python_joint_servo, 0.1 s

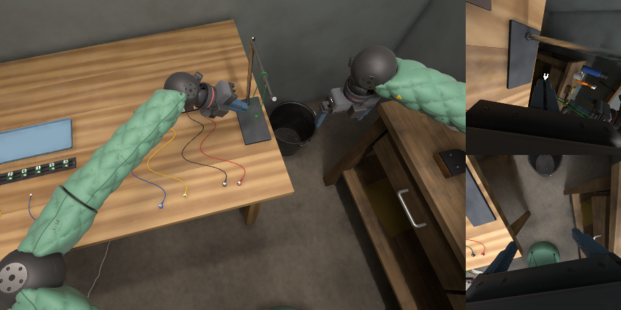R joints 102 42 -87 99 -80 99 -123, 795 -185 157, 0 0 -100, 0 -100 0, 110. L joints 97 40 -93 86 132 -55 37, 900 67 122, 4 -76 -64, 3 -64 76, 3. Torso joints 451. Camera 454 173 833, 39 -7 -92, -17 -98 0
right.servo_j([1.773, 0.739, -1.521, 1.721, -1.402, 1.728, -2.144])
right.gripper.move(0.110)
left.servo_j([1.690, 0.692, -1.629, 1.498, 2.306, -0.968, 0.647])
left.gripper.move(0.003)
torso.move(0.451)

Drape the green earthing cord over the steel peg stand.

left.servo_j([1.689, 0.692, -1.628, 1.497, 2.306, -0.968, 0.647])
left.gripper.move(0.035)
